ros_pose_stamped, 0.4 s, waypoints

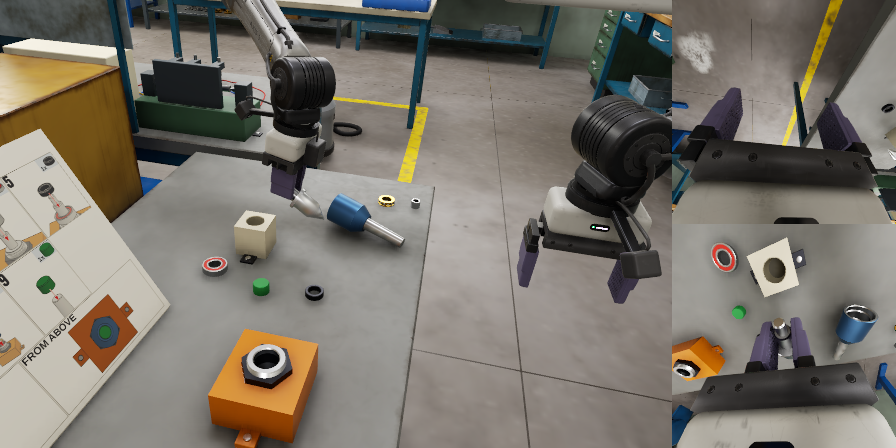R 278 -441 940, -2 -15 -99, -99 15 0, 19. L 447 -35 968, 0 0 -100, 0 -100 0, 94. Camera 960 -215 1319, -83 -17 -53, -23 97 4
right_pose: {position: {x: 0.2780, y: -0.4405, z: 0.9396}, orientation: {x: 0.649, y: -0.757, z: 0.051, w: 0.058}}
right_gripper: {position: 0.0192}
left_pose: {position: {x: 0.4470, y: -0.0349, z: 0.9680}, orientation: {x: -1.000, y: 0.000, z: 0.000, w: 0.000}}
left_gripper: {position: 0.0940}

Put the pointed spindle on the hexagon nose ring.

right_pose: {position: {x: 0.3576, y: -0.4214, z: 0.9691}, orientation: {x: 0.732, y: -0.641, z: 0.176, w: 0.152}}
right_gripper: {position: 0.0000}
left_pose: {position: {x: 0.4474, y: -0.0349, z: 0.9682}, orientation: {x: -1.000, y: 0.000, z: 0.000, w: 0.000}}
